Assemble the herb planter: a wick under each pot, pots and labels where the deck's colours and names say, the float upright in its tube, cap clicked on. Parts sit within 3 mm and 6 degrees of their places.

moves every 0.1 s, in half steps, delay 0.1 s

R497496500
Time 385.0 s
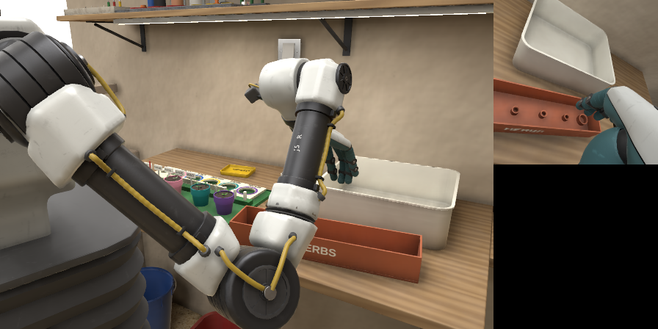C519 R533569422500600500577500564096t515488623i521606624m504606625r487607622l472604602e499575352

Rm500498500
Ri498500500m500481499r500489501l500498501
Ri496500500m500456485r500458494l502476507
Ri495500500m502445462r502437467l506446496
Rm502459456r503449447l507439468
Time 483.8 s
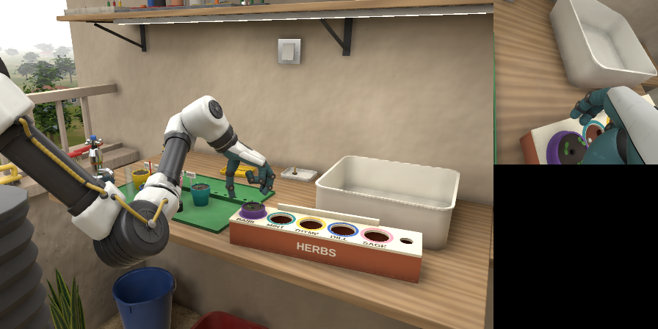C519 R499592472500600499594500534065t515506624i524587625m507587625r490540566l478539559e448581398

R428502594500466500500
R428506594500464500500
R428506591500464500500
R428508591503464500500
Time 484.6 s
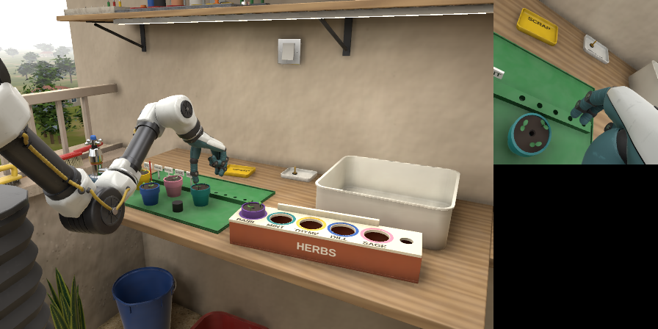C519 R471595509500600499569500572069t515505624i524589625m507589625r490540566l478539559e420584429

R479520522501494498500
R490510507
R496502499
hold
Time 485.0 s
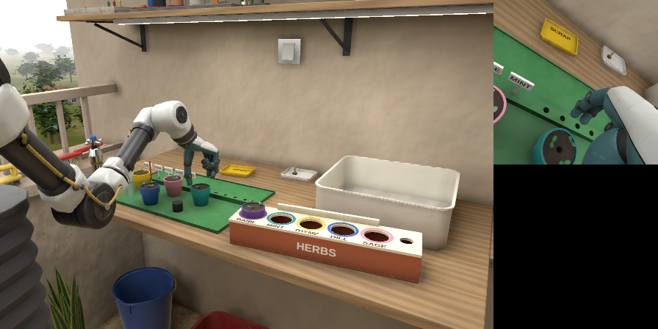C519 R466599515501600500565500576069t515505624i524589625m507589625r490540566l478539559e415583432

R498498499
hold
R497504500500498500500
R497520498
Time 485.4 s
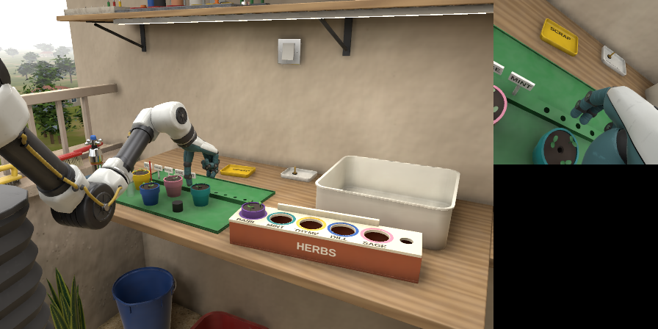C519 R466600515501600500565500576069t515505624i524589625m507589625r490540566l478539559e415583432

R498530496
R497532498
R498520499t500506500i500495500m500495500
R497510498
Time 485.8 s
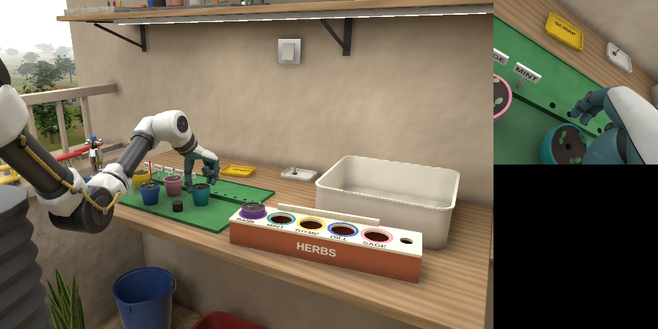C519 R466606515500600500564500577069t515505624i524589625m507589625r490540566l478539559e415585430

Ri500495500m500495500
Rt500505500i500495500m500495500
Rt500499500i500495500m500495500
R497498500t500499500i500495500m500495500
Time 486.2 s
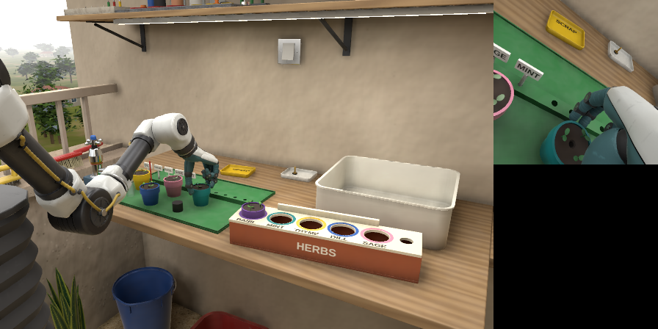C519 R466607515500600500564500577056t515511624i524582625m507582625r490540566l478539559e414585430

Ri500495500m500495500
Ri500495500m500495500
Ri500495500m499500500
Rt500503500i499500500m500499500
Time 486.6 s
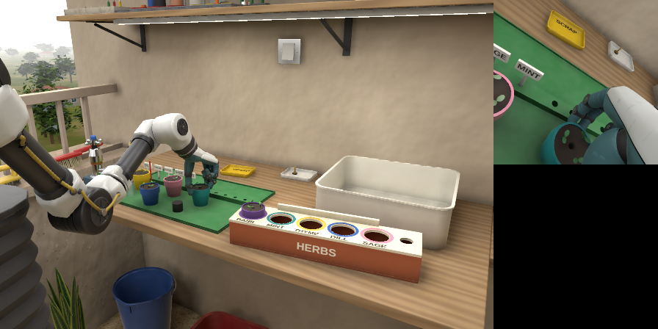C519 R466607515500600500564500577054t515508624i524576625m507577626r490540566l478539559e414585430

Rt501508500i499499500m500498499r500500499l501500499
Rt501512500i499497500m500495499r500500497l501500497
hold
R500488497i500494499m500494499r500500497
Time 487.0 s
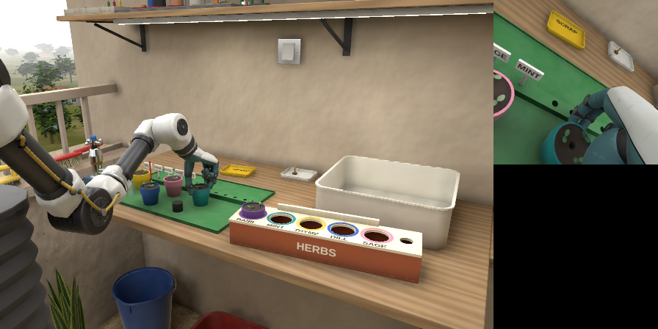C519 R466607515500600500564500577052t515510624i523577626m506577625r490540564l479539557e414585430

R500474497500502500500r500500497l501500498
R510458485500506500500l501500498
R529448467500512500500t500510499r500500497l500500498
R550442444500518500500i499496499r500500497l500500498
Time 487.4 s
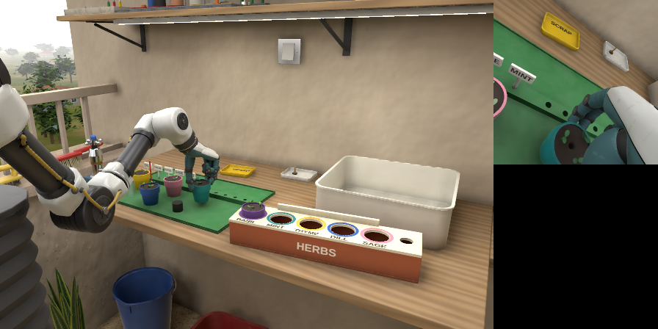C519 R467602513500600500566500575052t515510625i524576625m506577625r490540561l479539555e415584430

R563446429500524500500
R571452421500528500500r500501498l500501498
R573456419500532500500
R573458419500534500500
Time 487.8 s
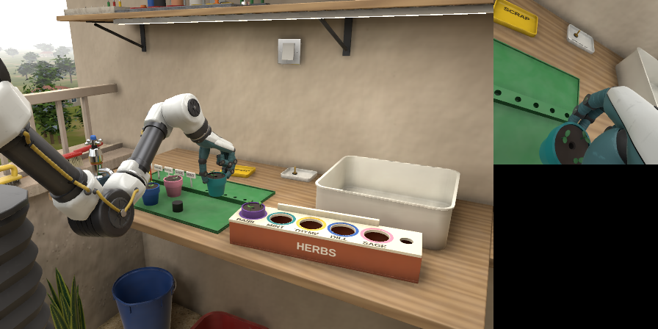C519 R481592499500600500578500562052t515510624i524576625m506577625r490540558l479540553e427584424

R573460419500536500500r499501499l500501499
R573460419498538499500
R574458420498538499500
R573460419500536500500r500501499l500501499
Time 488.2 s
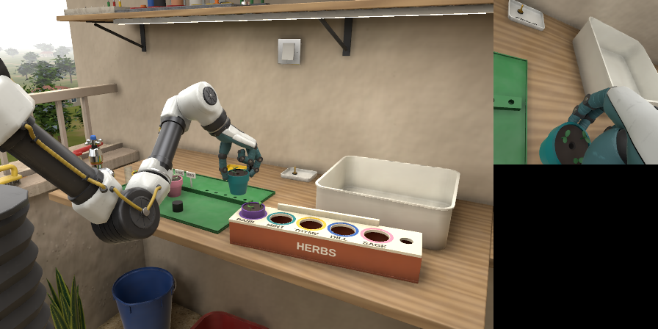C519 R496585483500600500592500540052t515510624i524576625m506577625r490541557l478541552e442581414

R574464418500536500500
R573474419498532499500
R571490421498530499500i500496500r500502499
R559512434500524500500
